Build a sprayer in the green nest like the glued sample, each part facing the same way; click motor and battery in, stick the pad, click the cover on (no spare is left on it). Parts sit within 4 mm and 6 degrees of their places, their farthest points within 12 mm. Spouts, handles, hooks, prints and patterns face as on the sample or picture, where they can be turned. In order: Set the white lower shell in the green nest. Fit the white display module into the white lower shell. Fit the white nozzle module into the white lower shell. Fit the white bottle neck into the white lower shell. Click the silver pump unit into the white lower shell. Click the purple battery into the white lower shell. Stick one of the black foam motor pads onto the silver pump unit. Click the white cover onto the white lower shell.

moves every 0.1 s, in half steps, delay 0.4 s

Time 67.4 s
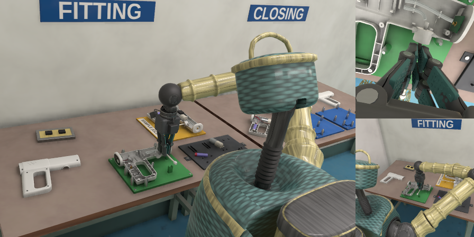C527 R507682543500600499584500554004e622600572

hold
R500500500
R502500501
hold
hold
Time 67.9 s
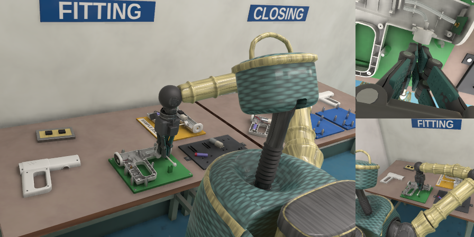C527 R507682543500600500584500554004e622600572

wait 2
R499504497
R501508498499498502500
R500510500
R500510500
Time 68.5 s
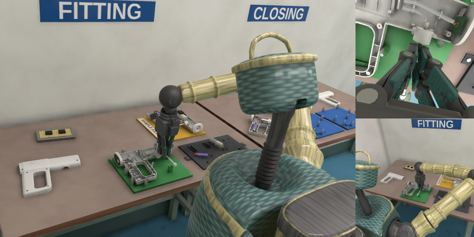C527 R507682544500600500584500554004e622600572

R498512499
R499512497
R501510498
R500510500
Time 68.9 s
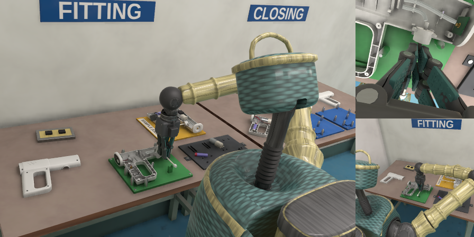C527 R508684544499600499584501555004e623601573

R498512499
R498512499
R500510500
R501508498
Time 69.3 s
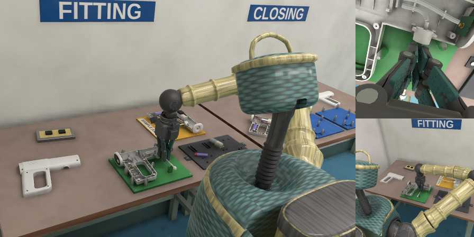C527 R508687544499600499584501555004e622602573

hold
R500500500
hold
hold
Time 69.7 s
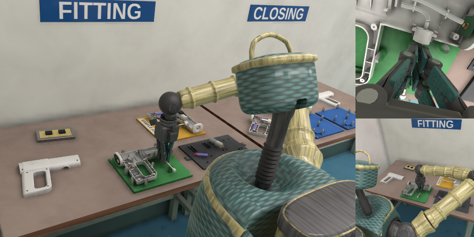C527 R508689543499600499584501555004e622603574

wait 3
R498500499500500500510
R498500499500500500507
hold
hold
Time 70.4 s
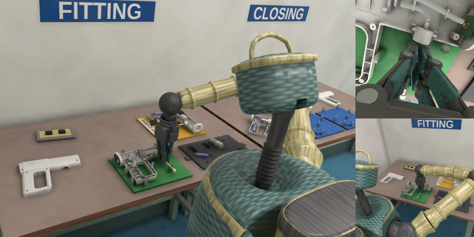C527 R508689544499600499584501555004e622603574

hold
hold
R501478498500504500525
R502458501500510500500
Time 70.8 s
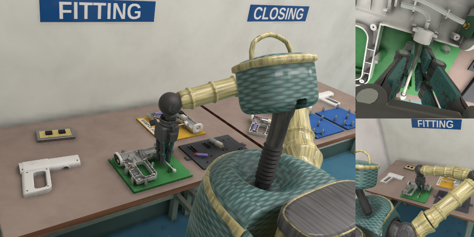C527 R507689544499600499584501555013e622603574

R511448509500522500500
R522454517500538500500e536480486
R538470534500556500500e552488486
R551488543500570500500e562494485
R557498549501578498500e566498485
